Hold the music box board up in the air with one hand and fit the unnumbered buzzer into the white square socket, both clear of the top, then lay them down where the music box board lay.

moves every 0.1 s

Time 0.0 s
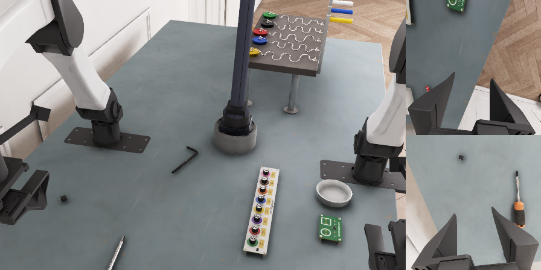C535 R428625382502600501597499477075 L571628351499600501598501479075

R500500500500500500463 L500500500500500500495
R500498503498502502500 L497496505497500499500
R502495508495505506500 L493491513493500497500
R503494515491509511500 L487487524488501496500
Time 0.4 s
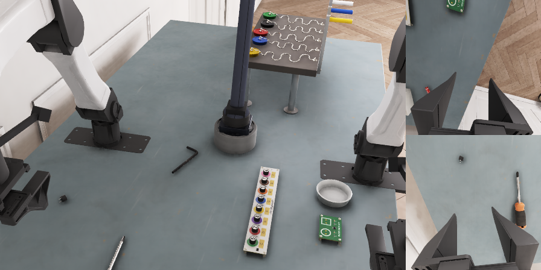C535 R428626383501600502597500476071 L571628352500600501598500479070

R503491521487513515500 L481482536482501495500
R503489522482515518500 L477480542477501496500
R501492520479517519500 L479484545475500497500
R499499519478519518500 L484493545475499499500
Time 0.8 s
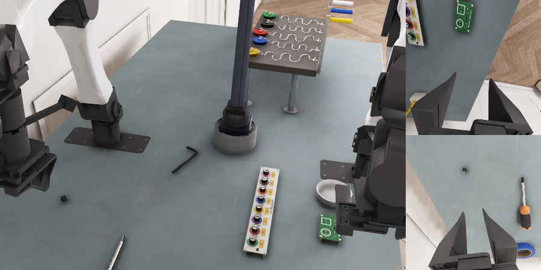C535 R431624393488599492594509466038 L564623367503599485596493473070

R497506518478520517500 L489502542475497500500
R496510516477521516500 L493509539475496502500
R495512515476521515500 L496513536475496504500
R494512514474521514500 L498516532475496507500
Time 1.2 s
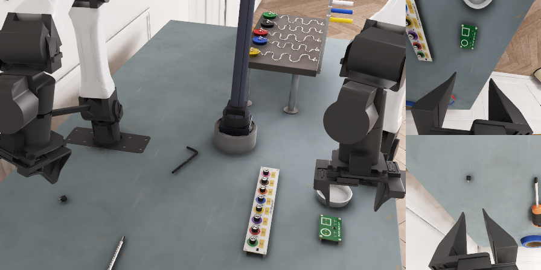C535 R431628402474594480586514451038 L562626382501594467595489472070

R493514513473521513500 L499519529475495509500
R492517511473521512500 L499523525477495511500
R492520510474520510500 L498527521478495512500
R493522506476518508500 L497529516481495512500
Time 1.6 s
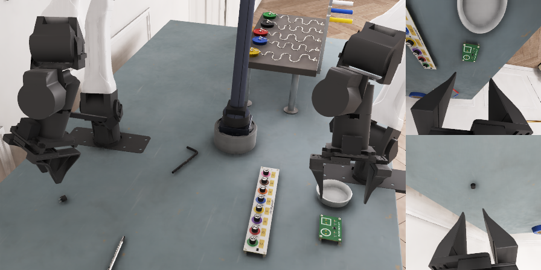C535 R430634409461586468576510436038 L562633393493586450596492473070

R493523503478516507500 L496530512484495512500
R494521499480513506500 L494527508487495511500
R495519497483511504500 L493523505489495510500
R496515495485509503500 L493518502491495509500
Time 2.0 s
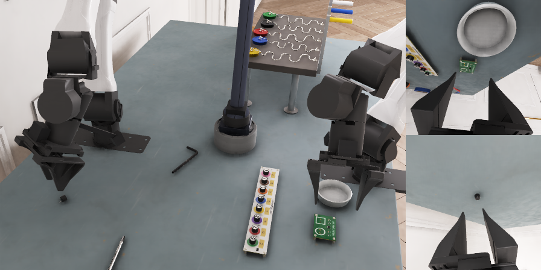C535 R430641413454580462569505428038 L562641397487581442596497474070

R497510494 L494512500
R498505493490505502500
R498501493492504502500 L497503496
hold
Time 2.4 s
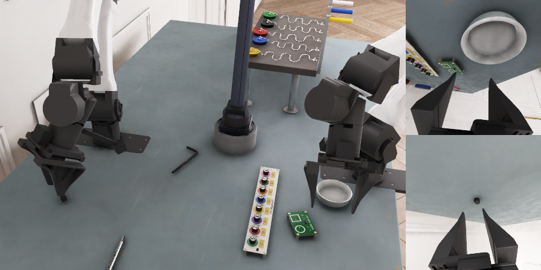C535 R429643412452577458566501425038 L561643398485578439597500476070

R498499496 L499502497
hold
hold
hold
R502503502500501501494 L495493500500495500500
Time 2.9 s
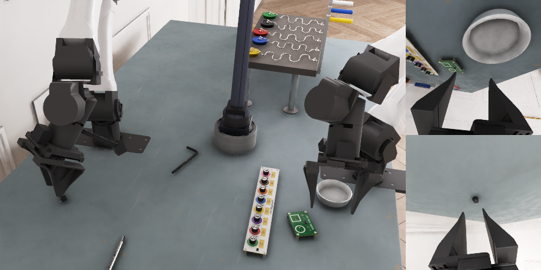C535 R429643411452577458566500425038 L561643397485578439597500476070

R505506505502502501500 L490485501502490500500
R508510508504501502500 L482482503503484499500
R510514509 L475479502502478500500
R508516508503502502500 L472485501500474501500
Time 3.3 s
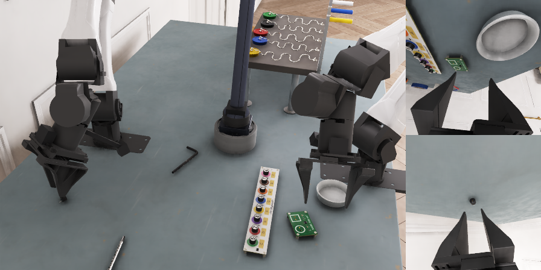C535 R432644411452577457567500426032 L556640398490580441598500482070

R504516505501503501500 L475495502498472500500
R500515503499503501500 L479501502495473501500
R498512500 L481502501493475502500
L484501499492479503500
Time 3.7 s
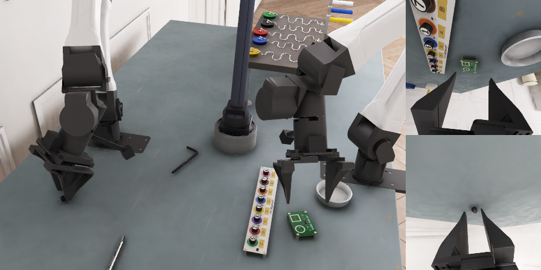C535 R433648413452577459566502425032 L548641401503580441600497501070

L488500497493483503500
R499503497 L492498496
L494496496495492503500
L496495496
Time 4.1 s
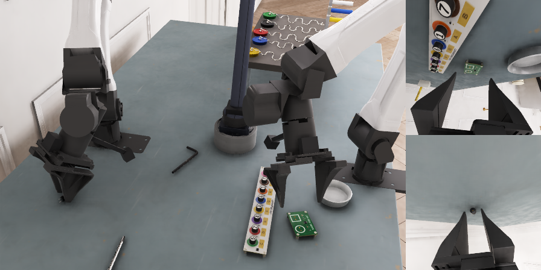C535 R433648412452577458566500425032 L546642401510578439599498514070

hold
hold
R502504500501501499492 L499505497497499501492
R505505500501499498500 L501514498497500501500
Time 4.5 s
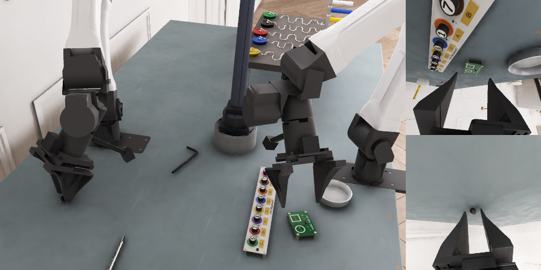C535 R433648412452577458566500425024 L546642401510578438599499516062

R506506501502499497500 L501522499497501501500
L502527500
R506505500 L501524500
L497517498
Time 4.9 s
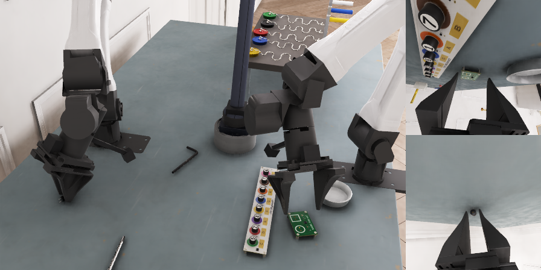C535 R434649412453578459566500425024 L548648401510578438599499515062

L496511497
hold
hold
hold
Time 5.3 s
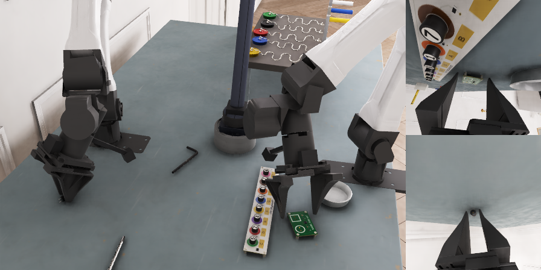C535 R434649412453578459566501425024 L546650401508577437599501515062

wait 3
R504501499500498498500 L503503499499500499482
R503498499500496499500 L503503499499500499460
L503503499499500499460
R503498499500495499500 L503503499499500499460
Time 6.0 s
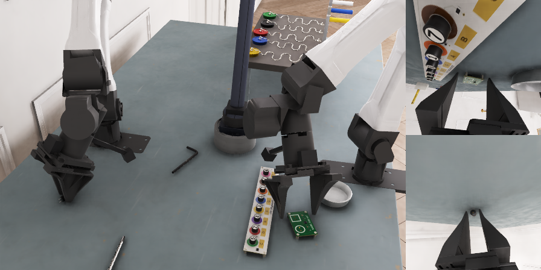C535 R434649412453578459567501426024 L546650401508577437599502515062

hold
hold
L503503499499500499460
hold
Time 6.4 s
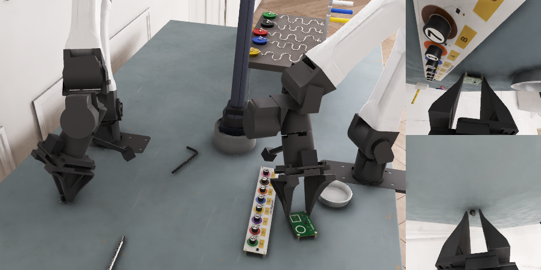C535 R434649412454578458568501427024 L546650401508577437599502515039

hold
R502499499500498499476
hold
hold
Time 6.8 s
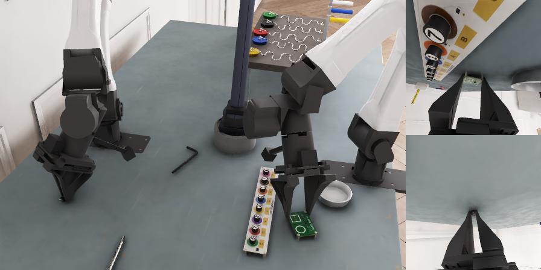C535 R434649412454578458568501427011 L546650401508577437599502515039

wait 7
R506488497501498497500 L497486497497503500500
R512477494503498495500 L491470496496505500500
R521466493506496490500 L484459496495510500500
R531460491509495486500 L474451496493515501500
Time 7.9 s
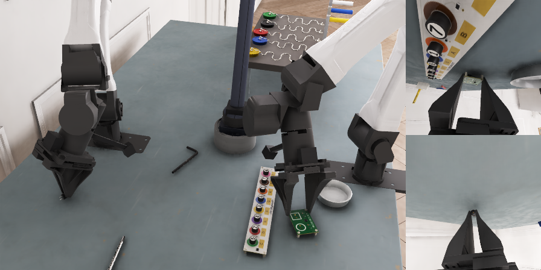C535 R435645410456580458569500428011 L545647401507577437599501513039

R539466495514493482500 L468456498491519501500
R545476502519492480500 L469468500490521498500
R548483507522492479500 L471477501490522495500
R550484509522493478500 L471480501489522495500
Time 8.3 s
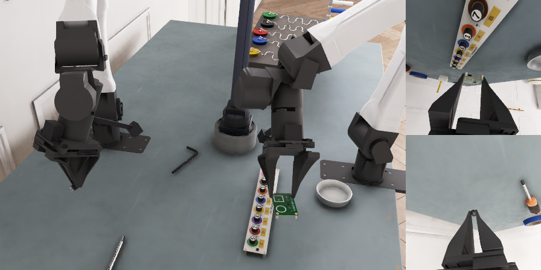C535 R445635405471588462574496433011 L536637401495573432600504496039

R552483508521493478500 L467482500489521496500
R554481507520494477500 L465483499488521497500
R555480507520495477500 L464483500488521498500
R557479507520496476500 L463484500487521498500
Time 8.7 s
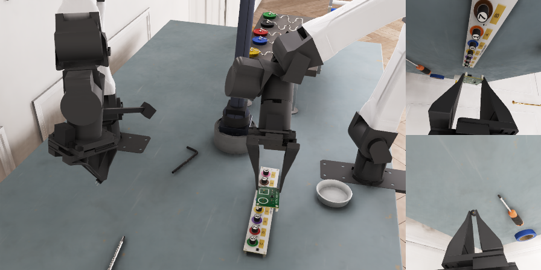C535 R458630404490596475578492438011 L530634402485569429598498478039

R558478507520496476500 L462484501487521498500
R560477507520497476500 L461484502486520498500
R561475506520497476500 L461485502486519498500
R561474506521497476500 L461485502486519498500
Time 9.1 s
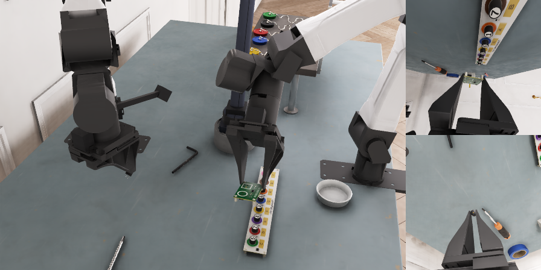C535 R473624403510599490579486440011 L522632404474563427592492461039

R562473506521497476500 L463485503486518498500
R561472508521498477500 L464484503485517498500
R559472510520498477500 L465483503485516499500
R557473511520499478500 L466481503486515500500
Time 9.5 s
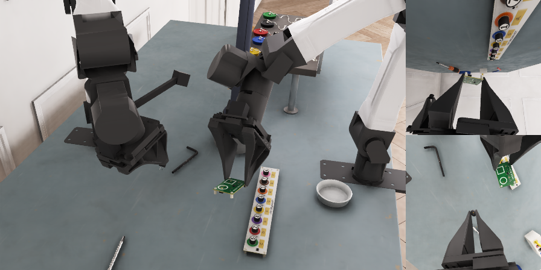C535 R488618403528596505578480441011 L515631406465557426584484448039

R551475512518499480500 L469479502487512502500
R546480512517500482500 L472477501488510503500
R539489512515500485500 L475477501489508503500
R532498513514500488500 L478478501491506503500
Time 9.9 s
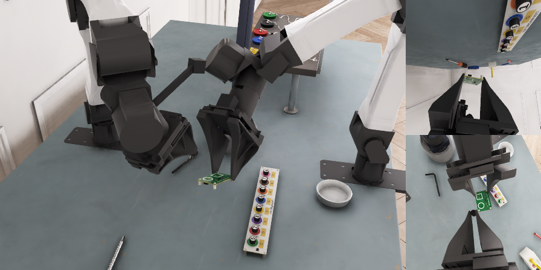C535 R500613405543589518576475440011 L509628406457551425578480441039

R525502510512501491500 L482481500
R518504508 L486484500494503502500
R513505506507501495500 L490487500
hold
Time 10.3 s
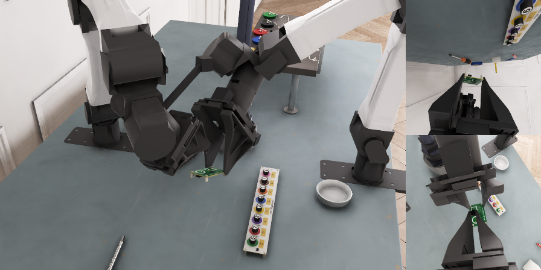C535 R505613408548584524575475439011 L506625407454548425576478439039

L493491500
hold
hold
hold
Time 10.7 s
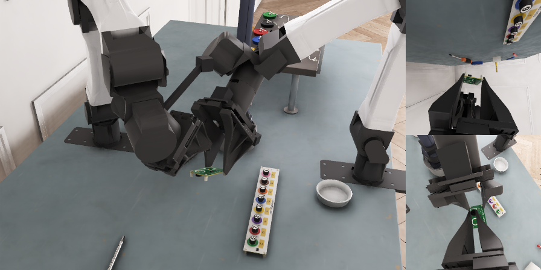C535 R506613408549584525575474439011 L506625407454547425576477439039

R503510500504499500500 L492491499499497507500
R502515500505498501500 L491490498500495510500
R502518499506498501500 L490488497500493513500
R502519499506498501500 L490488497501493514500
R502516500505498501500 L490488497501493513500
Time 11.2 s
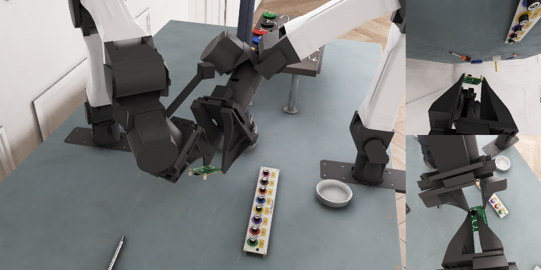C535 R506616408548583528575478438011 L505624406454545424578481441039

R502512500 L492489497500494512500
R502509500 L493490497500495510500
hold
R502507500
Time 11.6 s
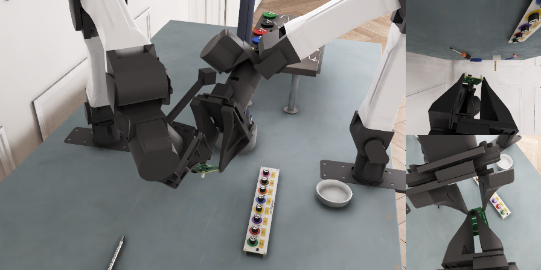C535 R506618408547583530576479438011 L504623406453543423581486443039

hold
hold
hold
R500506499501500502500 L499494497499496505500
R497506497500502504500 L500494497499495505500
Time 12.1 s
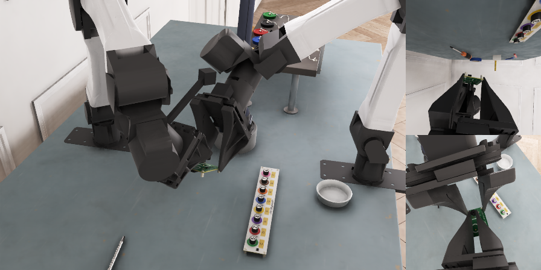C535 R506618408547583530576480438011 L504622406453543423582488444039

R497506497500502505500 L500494496499495506500
L500494496
R498506497500502505500 L500494497499496505500
L500495497
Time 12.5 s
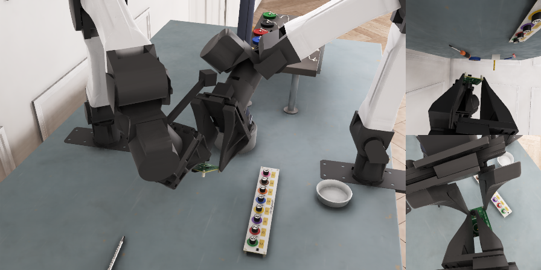C535 R505618407545584529575481437011 L504622406454542422583489446039

hold
hold
hold
R499504498499501503500 L499496499501497504500
R498504498499500503500 L499497500501497505500
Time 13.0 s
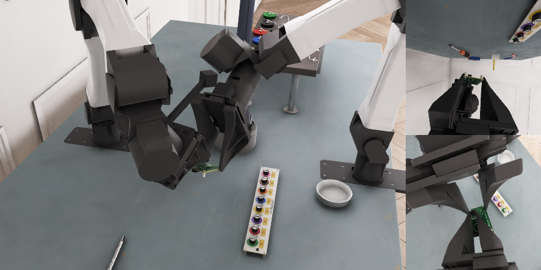C535 R505619407545585529575482437011 L504622405454541421583489446039

R497504498 L499497500502497505500
R497504498498500503500
L500497499501498504500
hold
